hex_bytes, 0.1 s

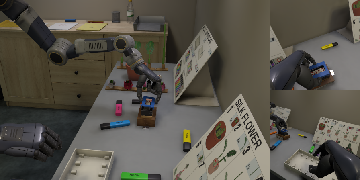R -214 416 531, 28 84 46, 95 -29 -5, 18, tips 15 24 124, 15 70 126, 7 44 74, -10 40 66, -22 39 60. L 51 471 892, -9 92 -38, -99 -5 11, 27, tips 14 -18 124, 16 -75 126, 6 -45 63, -10 -43 56, -22 -42 51. Base. Camera 558, 0 43 90, 100 0 0

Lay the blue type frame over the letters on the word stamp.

800800800800800800D0C8008008008008008008008008008008008008008008007F680D8188017E17DEE06800800800800800800800800800800800800800800800800800800
